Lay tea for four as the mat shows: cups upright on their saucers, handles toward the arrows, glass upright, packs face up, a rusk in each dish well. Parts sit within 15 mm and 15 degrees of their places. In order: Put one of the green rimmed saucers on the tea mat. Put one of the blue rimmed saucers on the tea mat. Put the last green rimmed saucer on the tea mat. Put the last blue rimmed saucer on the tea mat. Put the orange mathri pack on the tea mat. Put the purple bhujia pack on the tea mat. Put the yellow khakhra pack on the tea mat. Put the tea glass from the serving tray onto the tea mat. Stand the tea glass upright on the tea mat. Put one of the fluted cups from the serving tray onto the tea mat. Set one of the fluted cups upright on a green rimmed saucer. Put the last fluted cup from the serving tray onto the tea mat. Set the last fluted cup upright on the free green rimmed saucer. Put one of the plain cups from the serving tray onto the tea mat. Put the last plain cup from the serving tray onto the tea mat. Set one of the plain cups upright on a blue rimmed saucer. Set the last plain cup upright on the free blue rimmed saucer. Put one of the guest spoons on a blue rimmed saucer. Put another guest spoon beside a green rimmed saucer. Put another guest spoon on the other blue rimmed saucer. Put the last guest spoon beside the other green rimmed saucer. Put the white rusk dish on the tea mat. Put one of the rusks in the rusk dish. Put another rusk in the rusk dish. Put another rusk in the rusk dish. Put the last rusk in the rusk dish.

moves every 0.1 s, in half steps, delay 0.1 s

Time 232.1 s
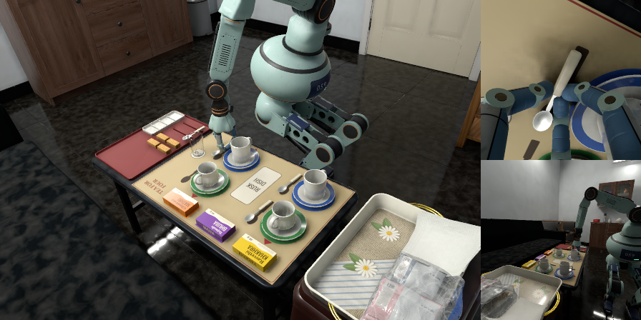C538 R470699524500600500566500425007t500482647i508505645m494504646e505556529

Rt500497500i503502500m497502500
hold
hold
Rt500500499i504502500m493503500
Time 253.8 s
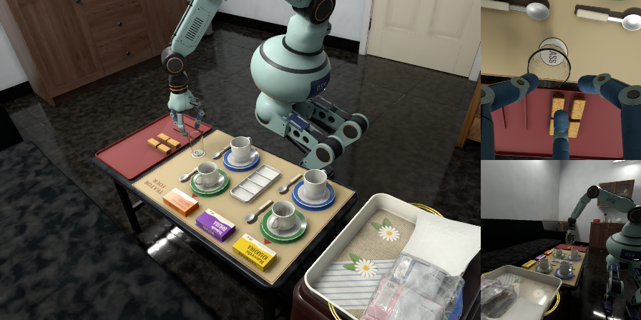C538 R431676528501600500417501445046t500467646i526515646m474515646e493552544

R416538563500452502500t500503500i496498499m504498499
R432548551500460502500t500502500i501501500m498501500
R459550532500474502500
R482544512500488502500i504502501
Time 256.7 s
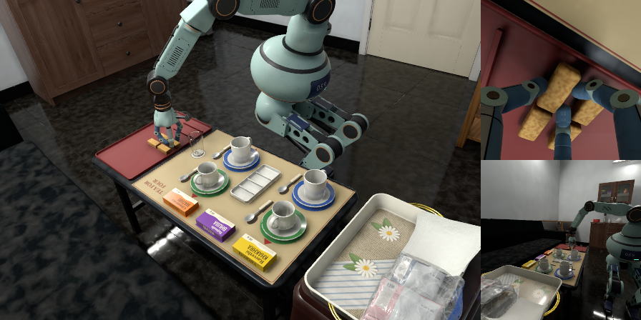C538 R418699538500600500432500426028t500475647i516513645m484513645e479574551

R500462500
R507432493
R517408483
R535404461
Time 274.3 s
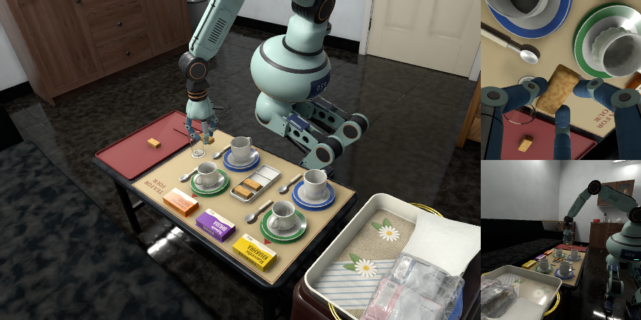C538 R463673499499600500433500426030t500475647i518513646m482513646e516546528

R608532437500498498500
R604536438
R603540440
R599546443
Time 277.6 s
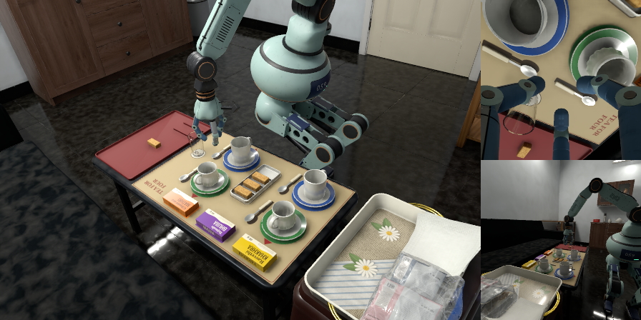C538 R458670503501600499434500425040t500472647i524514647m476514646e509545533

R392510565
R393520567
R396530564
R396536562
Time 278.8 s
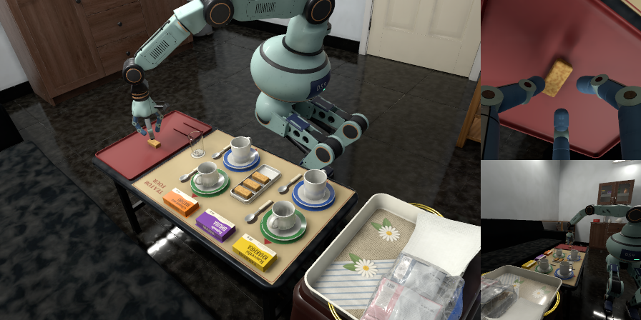C538 R399688540501600500433501426040t500472647i524514647m476514646e473585559

hold
hold
hold
R500524498t500496500i504502500m496502501
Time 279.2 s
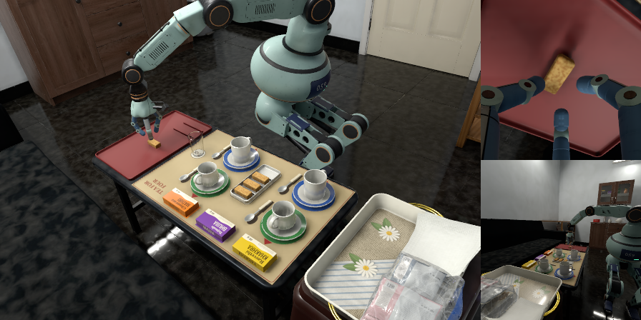C538 R398688540500600500433500426040t500472647i524514647m476514646e473584559

R500548498500502500500
R500552500i503502500
R500540500
R500522500m499500500
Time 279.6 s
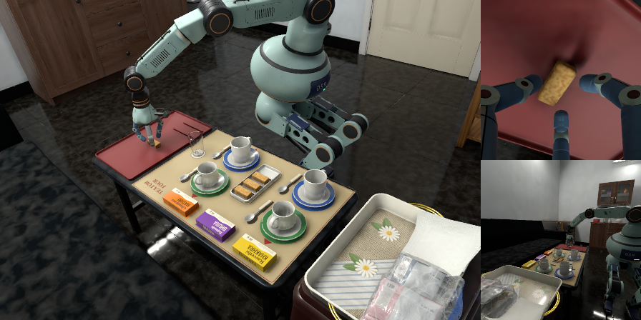C538 R398697540500600500433500426047t500468647i528516647m473516647e472593559

hold
R500500500
hold
Rt500507500i494497500m506496500
Rt500513500i489494500m511493500
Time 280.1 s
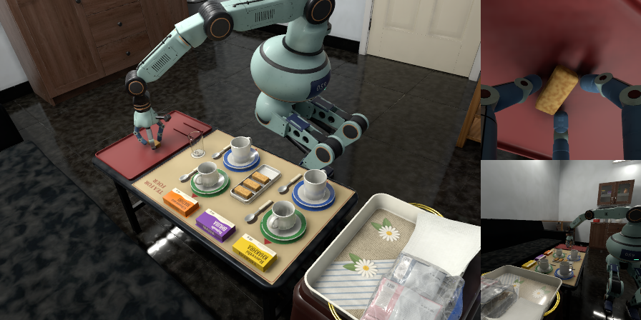C538 R398699540500600500433500426041t500472647i525515647m475514647e472594559

Rt500513500i489494500m511493500
Rt500502499i489493499m503498499
Rt500504497i497496497m504496497
Rt500509496i495494496m507494495
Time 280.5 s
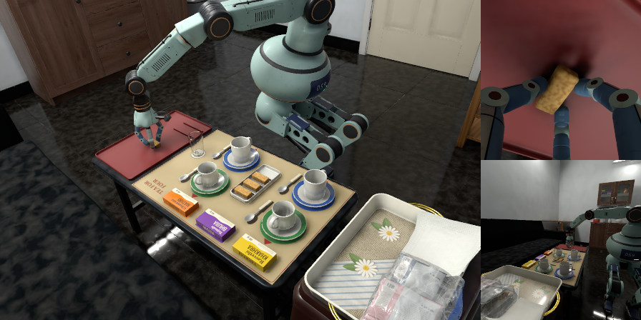C538 R398699540500600500433500426032t500474647i518512648m480512647e472594559

Ri498496497m506495497
Rt500509497i498495498m504495498
Rm503494498
Rt500508497i495495497m505495497
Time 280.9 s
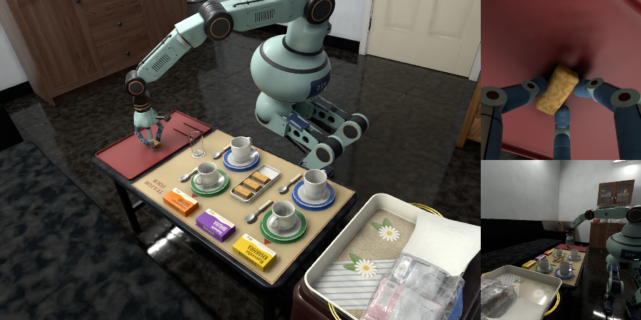C538 R398699540500600500433500426030t500475647i518513646m482513646e472594559

hold
R500496500
R500476500
R504452499
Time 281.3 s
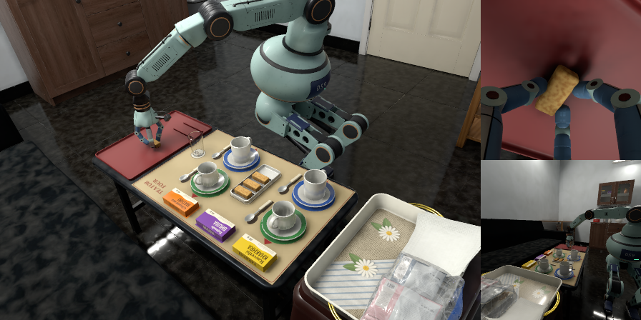C538 R398697540500600500433500426029t500475647i517513645m483512645e472592559

R522430490
R547418477
R572428462502500498500i497495498m503495499
R593446452
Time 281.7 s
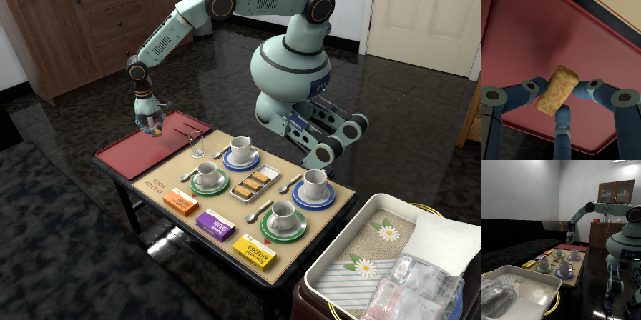C538 R410680534500600500433500426029t500475647i517513645m483512645e478570553

R602454448504500497500
R602456448
R604458448
R606462445501498496500i498494498m503494498
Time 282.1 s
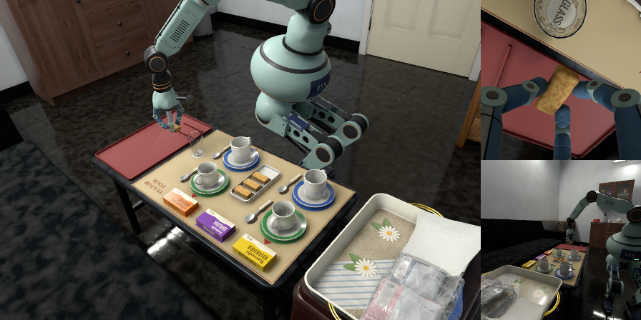C538 R430671524500600502433501426029t500475647i517513645m483512646e493552544

R606470445
R608478445503500495500
R610488445i496496498m504495498
R609496443501500496500
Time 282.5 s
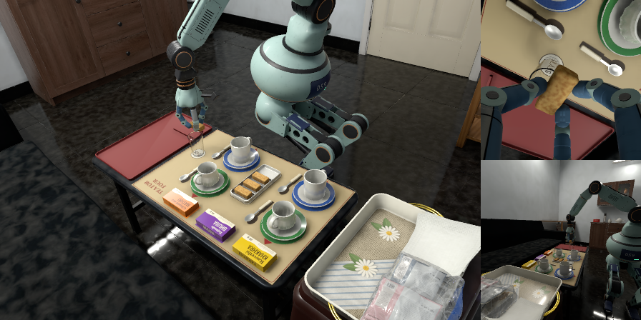C538 R457666510502600504433504426029t500475647i517513645m483512646e509542536

R608504445501498496500
R607512443
R607522443502500498500
R606528445502500498500
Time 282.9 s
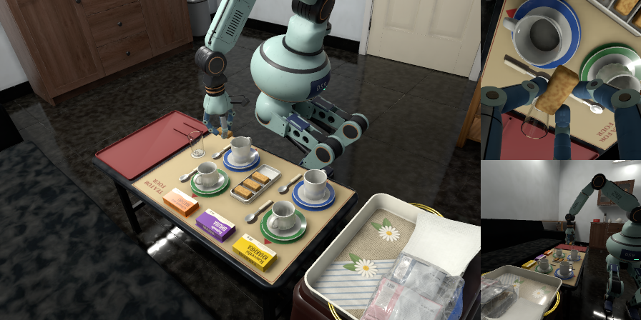C538 R481670498503600505434506425029t500475647i517513645m483512646e523540528

R606532447501500496500
R602536448501500496500
R593554452
R574574462500498498500
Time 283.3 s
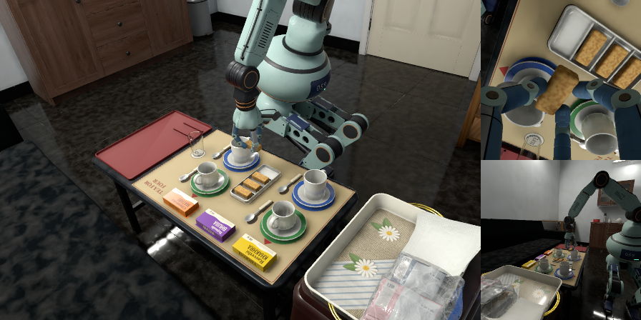C538 R501678488505600507434508426029t500475647i517513645m483512646e535545520

R546584475
R520582488500500498500i497494498
R506562497
R502540500
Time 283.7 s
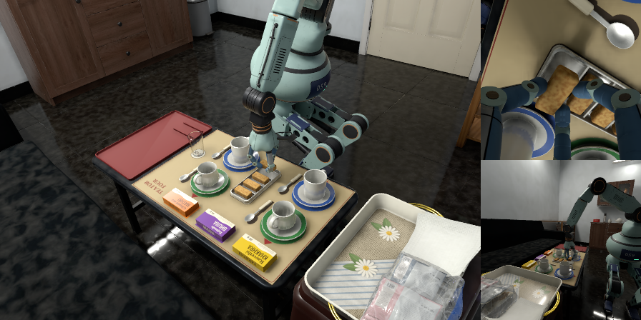C538 R507696485506600507434509425029t500475647i517512645m483512646e536557512

R500518500
hold
hold
R500500500500500500500
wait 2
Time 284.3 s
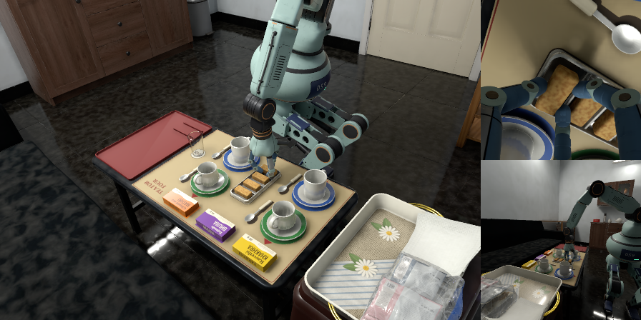C538 R507697485506600507434509425029t500475647i517512645m483513646e535559512

hold
Rt500507498i497496498m503496498
R500502500t500503499i499498499m501498499
Rt500499500i501500500m499500500
Rt500497500i502501500m497501500
Rt500496500i503501500m497501500
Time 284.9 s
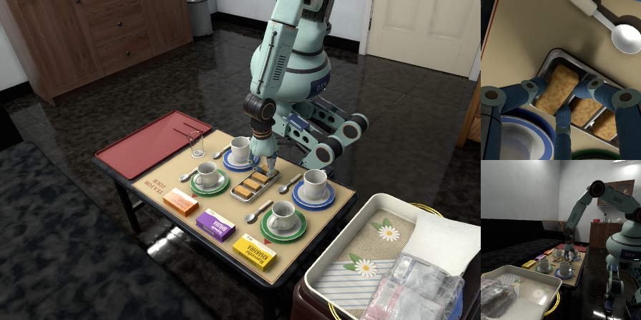C538 R507697485506600507434509425031t500473647i518513645m482514646e535559512

hold
hold
Rt500501500i502500500m497501500
R500498500t500501500i503500501m497500501
R498486500
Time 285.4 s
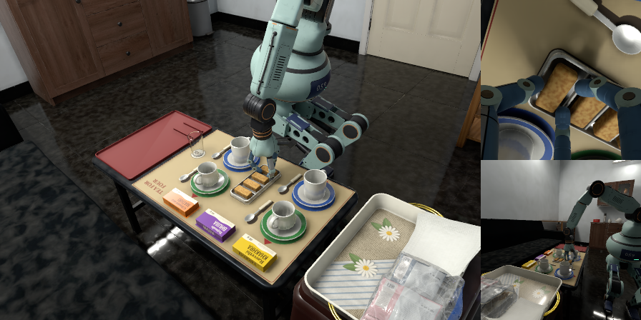C538 R508697485506600507434509425037t500472647i522514646m479514646e535559512

R498474500m498500501
R500470500
R502474500i501500500m499500500
R500486500
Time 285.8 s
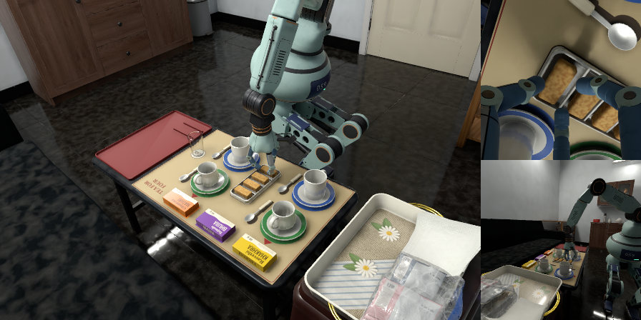C538 R507692485506600507434509425039t500472647i523514646m477514647e536554514

R500496500
hold
R500500500
R500496500t500495500i505503500m494502500
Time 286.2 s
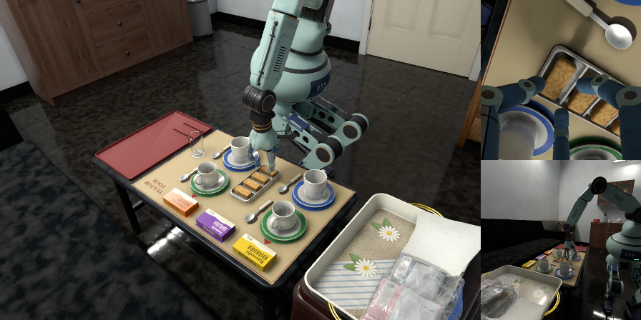C538 R507690485506600507434509425040t500472647i524514646m476514647e536554514

R500472500t500483500i516509500m484508500
R503444504t500479500i519511500m481510500
R509414515
R517396525
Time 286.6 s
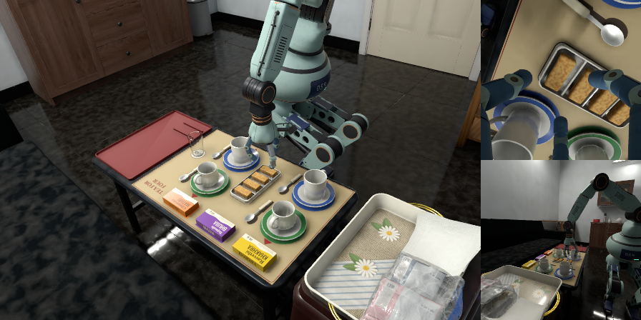C538 R508679486506600506434509425078t500452647i540524647m459523647e539544519

R528394540
R534406551m499501500
R531430547
R523458534
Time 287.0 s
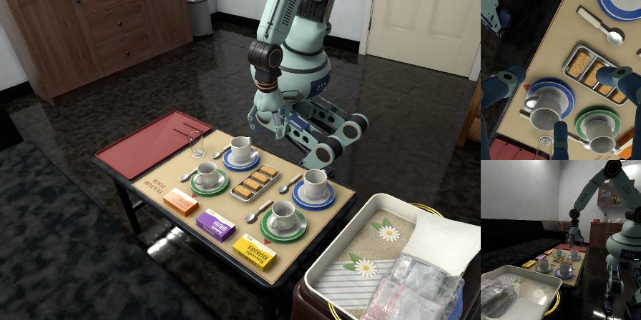C538 R515657496506600506434508425084t500450647i543525646m457525647e548527531

R512480518
R503494506
hold
hold
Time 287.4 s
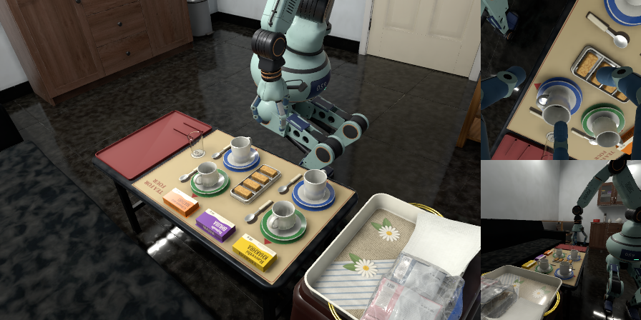C538 R516656498506600507434509425084t500450647i543525646m457525647e549525534

hold
hold
hold
hold
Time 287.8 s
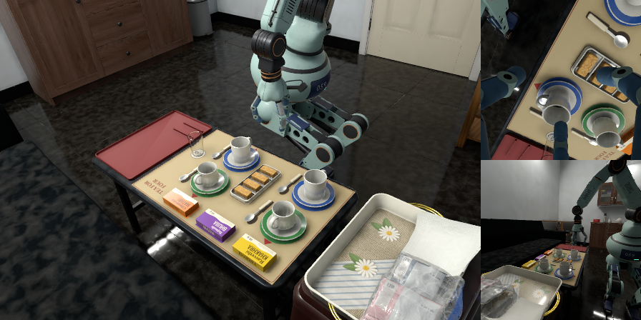C538 R516656498506600507434509425084t500450647i543525646m457525647e549525534

hold
hold
hold
hold
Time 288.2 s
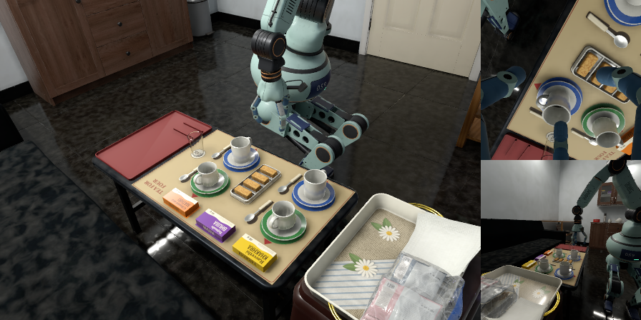C538 R516656498506600507434509425084t500450647i543525646m457525647e549525534

done
